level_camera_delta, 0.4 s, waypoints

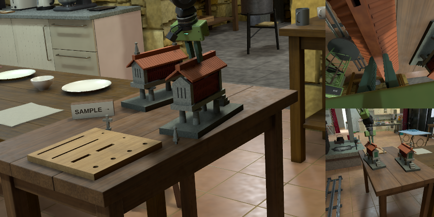R 83 358 1742, 15 96 23, -83 0 55, 17. Base. Camera 548, -2 28 96, 100 8 0

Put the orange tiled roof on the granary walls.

R499504499500501500483 B500500500
